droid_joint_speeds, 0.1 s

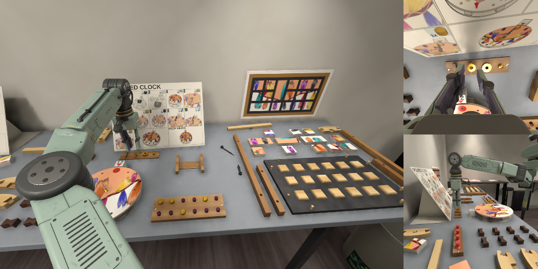R joints -54 102 86 56 -98 -100 -1, 817 280 930, 0 0 -100, -4 -100 0, 26. Torso joints 614. Base. Camera 245 -2 1363, 83 -2 -55, -2 -100 0

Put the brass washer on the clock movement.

[-0.01, -0.12, 0.02, 0.05, 0.08, 0.09, -0.03, 0.78, 0.001, 0.000, 0.000, 0.00]
